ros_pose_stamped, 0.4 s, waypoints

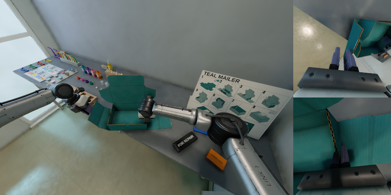R 587 0 791, 26 2 -96, 2 -100 -1, 2. L 575 332 876, 0 -36 -93, 3 -93 36, 16. Head 0 47. Camera 240 0 1352, 68 0 -73, 0 -100 0
right_pose: {position: {x: 0.5868, y: 0.0004, z: 0.7910}, orientation: {x: -0.991, y: -0.012, z: -0.132, w: 0.007}}
right_gripper: {position: 0.0022}
left_pose: {position: {x: 0.5755, y: 0.3319, z: 0.8763}, orientation: {x: 0.983, y: 0.013, z: -0.002, w: 0.185}}
left_gripper: {position: 0.0157}
head: {pan: -0.001, tilt: 0.821}

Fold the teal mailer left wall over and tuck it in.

right_pose: {position: {x: 0.5857, y: 0.0007, z: 0.7870}, orientation: {x: -0.991, y: -0.013, z: -0.132, w: 0.000}}
right_gripper: {position: 0.0002}
left_pose: {position: {x: 0.5760, y: 0.2759, z: 0.8925}, orientation: {x: 0.984, y: 0.012, z: -0.001, w: 0.179}}
left_gripper: {position: 0.0397}
head: {pan: 0.002, tilt: 0.821}
